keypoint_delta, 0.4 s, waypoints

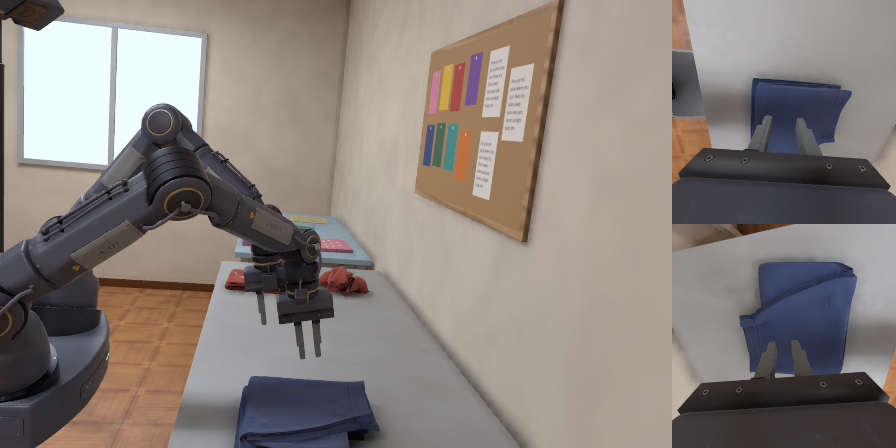R -10 449 1095, 19 98 2, -98 19 -12, 21. L -100 431 1226, 17 98 2, 98 -18 13, 35. Base. Camera 642, 2 16 99, 100 -10 0

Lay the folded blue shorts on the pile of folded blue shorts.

R553536535497500499514498502
